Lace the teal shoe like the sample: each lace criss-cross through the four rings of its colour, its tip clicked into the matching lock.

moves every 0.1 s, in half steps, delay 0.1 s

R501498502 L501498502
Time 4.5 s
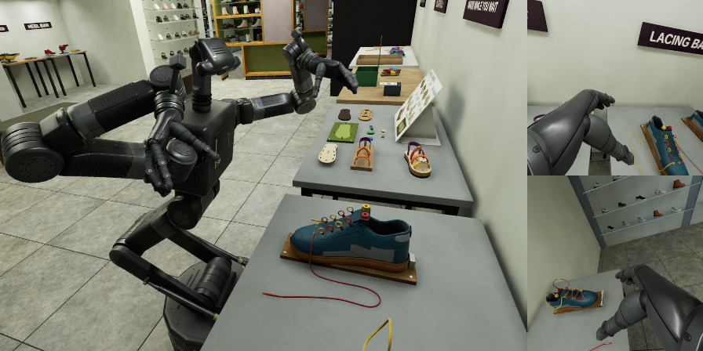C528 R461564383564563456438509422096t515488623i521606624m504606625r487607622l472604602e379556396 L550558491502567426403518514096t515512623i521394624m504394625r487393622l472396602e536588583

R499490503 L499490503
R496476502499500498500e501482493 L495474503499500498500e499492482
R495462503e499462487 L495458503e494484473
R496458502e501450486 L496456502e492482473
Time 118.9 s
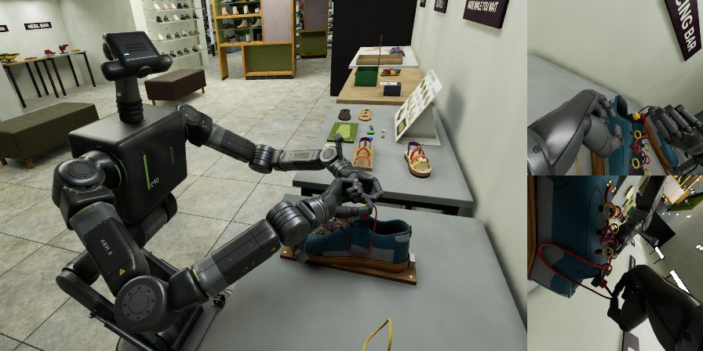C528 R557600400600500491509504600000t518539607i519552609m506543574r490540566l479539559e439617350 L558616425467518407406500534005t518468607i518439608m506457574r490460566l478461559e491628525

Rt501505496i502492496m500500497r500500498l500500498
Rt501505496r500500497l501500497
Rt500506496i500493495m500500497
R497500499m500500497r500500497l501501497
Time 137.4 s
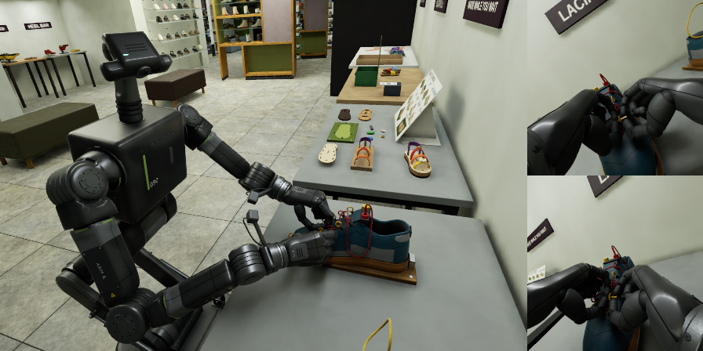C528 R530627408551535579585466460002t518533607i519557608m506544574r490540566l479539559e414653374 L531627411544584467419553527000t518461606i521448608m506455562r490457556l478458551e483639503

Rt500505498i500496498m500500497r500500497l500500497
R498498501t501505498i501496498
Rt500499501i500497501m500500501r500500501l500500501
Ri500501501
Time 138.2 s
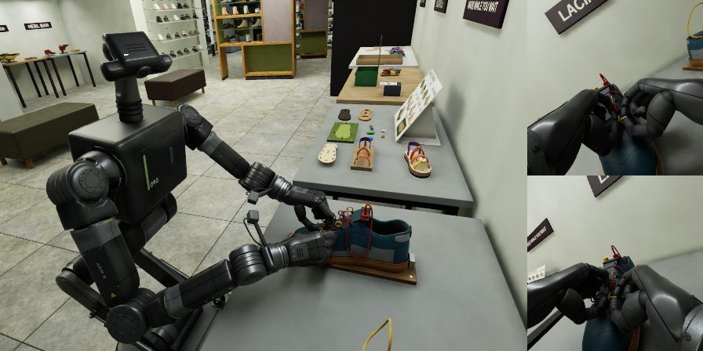C528 R530627408551535579585466460000t518537606i519553607m507543571r490541563l479540557e414653374 L531627411544584467419553526000t518461606i521448608m506455562r490457556l478458551e483639503

Rm500500497r500500497l500500498
Rm500500497r500500497l500500498
Rm500500497l500500498
Rt500502499i500498499m500500497r500501497l500501498
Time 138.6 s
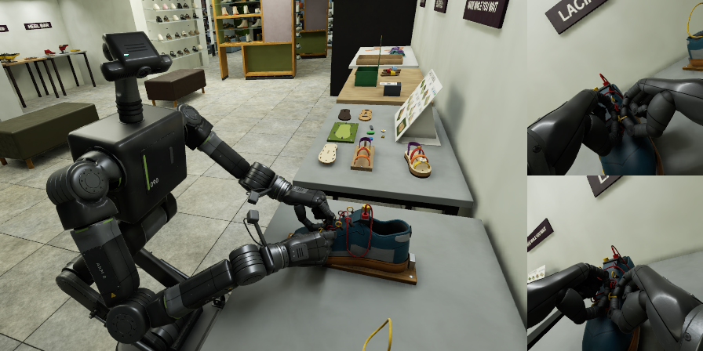C528 R530627408551535579585466460000t517537606i519553607m507544567r490541560l478540554e414653374 L531627411544584467419553526000t518461607i521448608m506455562r490457556l478458551e483639503

Rm500501498r500501498
Rm500501500r500501499
Rr500500501
Rt501503499
Rt501504499r500501500
Rm500500499
Rr500501499
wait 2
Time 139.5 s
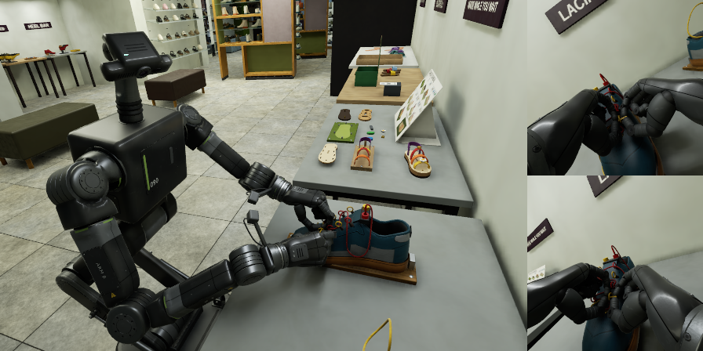C528 R530627408551535579585466460000t518537606i519553607m507544566r490542559l478541553e414653374 L531627411544584467419553526000t518461607i521448608m506455562r490457556l478458551e483639503

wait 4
Lt501497497i499504497m500501503r500501502l500501501
Lt500502500i498497499m500502507r500502506l501501503
Lt500506501i498492500m500500508r500502505l501502507
Lt500506501i498491500m500500509r500502507l500501505
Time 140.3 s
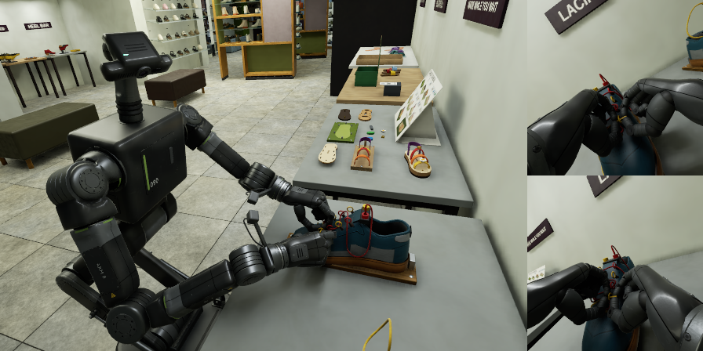C528 R530627407551535579585466460000t518537606i519553607m507544566r490542559l478541553e414653374 L531627411544584467419553527000t518463606i519445607m506456568r490459561l479460554e483639502

Lt500506500m500500506r500501505l500501503
Ll500500502
Lt500503500
R497498499 L496496502l500500502
R493498488 L490484508t500502501
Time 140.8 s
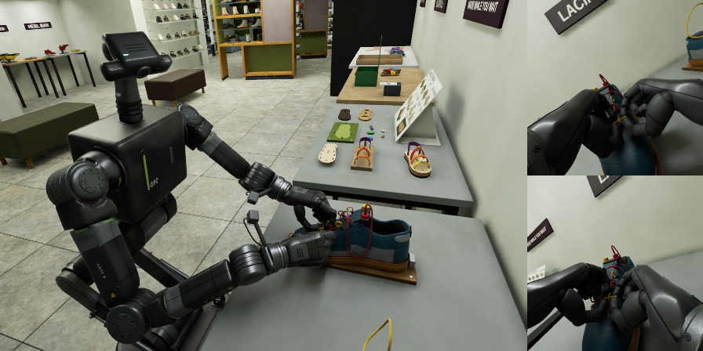C528 R530627407551535579585466460000t518537606i519553607m507544566r490542559l478541553e414653374 L531627411544584467419553527005t518467606i518438608m506456574r490460566l479460558e483639502

R488496475498498501500 L484470513498502501500t500499500i500502499e509490504
R484490459494498501500e489488467 L487462521493504504500t500496498i500504498m500500498r500499498l501500499e511490517
R481482449487498501500 L493466529486508508500t501494497i501506497m500500497r500500497l501500497
R479474436479498500500 L505472538477514513500t500500501i500499501m500500501r500500501l500500501
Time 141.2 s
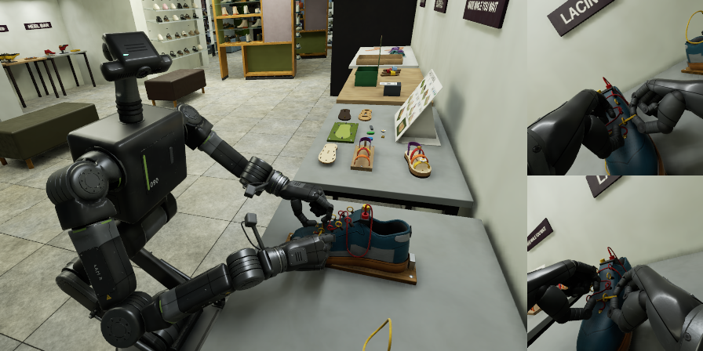C528 R528627402550537578586465462000t518537606i519553607m507544566r490542559l478541553e412651368 L529622413542583464419552527002t518466605i518441606m506457573r490460565l479461558e484638505

R475462425474496498500 L514476547468522517500m500500502
R472446417470494500500 L523478554460526522500l500500502
R471432415468494500500 L525482557457526526500
R472416413466494500500 L526480559456528524500
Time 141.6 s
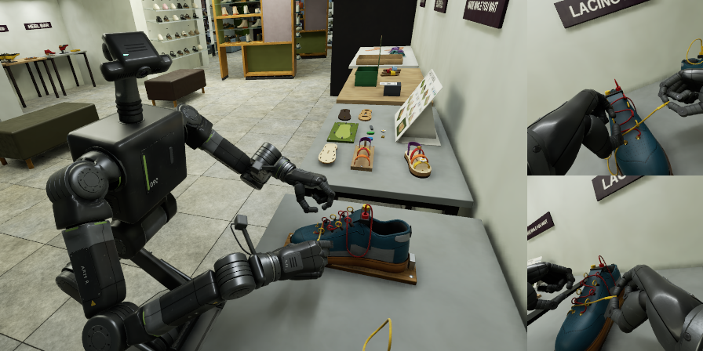C528 R523619386548550572587459471000t518537606i519553607m507544566r490542559l478541553e410642353 L532618421525577442417548528004t518467607i518439608m506457574r490460566l479461559e482639521

R472406413466494500500 L526480559456528524500
R473398414466494500500 L526482556456528524500
R473396414466494500500 L525484553458526523500
R471396415466494500500 L518486536472516515500
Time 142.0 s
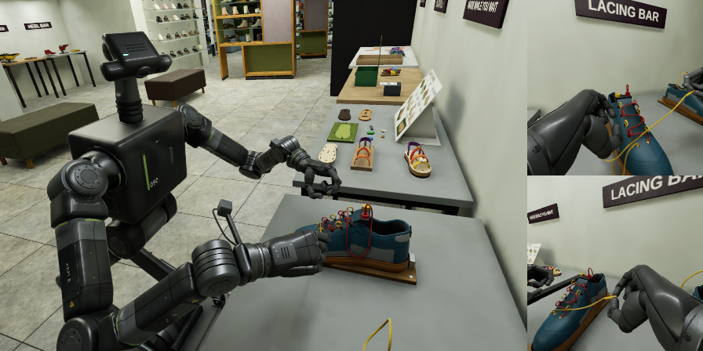C528 R518602369545566560587454484000t518537606i519553607m507544566r490542559l478541553e412626339 L536614431500559419415542531004t518467607i518439608m506457574r490460566l479461559e480636538

R473394414465494499500
R471394415465494499500 L498496501496502502500
R471396415466496500500
R471396415466496500500
